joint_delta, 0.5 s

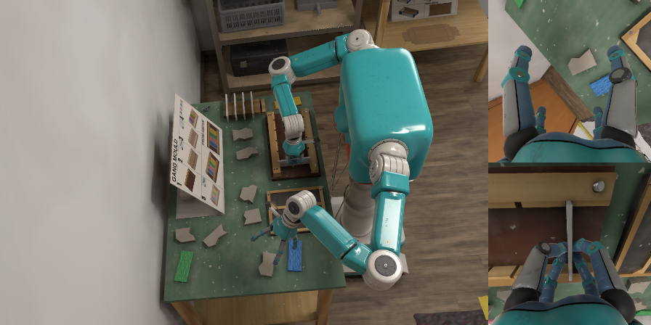R joints 71 17 -72 107 71 -93 53, 313 21 36, 0 5 -100, 67 74 3, 5, tips 0 -8 122, 10 0 122, 0 10 122, -9 0 122. L joints 20 85 -13 133 -116 88 -41, 399 425 145, 43 18 -89, 4 -98 -18, 126, tips 0 73 123, 73 0 123, 0 -73 123, -73 0 123. Torso joints 444. Base. Camera 348 1031 1509, 9 -56 -82, -99 -1 -11

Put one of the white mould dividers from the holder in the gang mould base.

R499500502495505501495507t500495501i504500501m500504500r496500500 B500500500
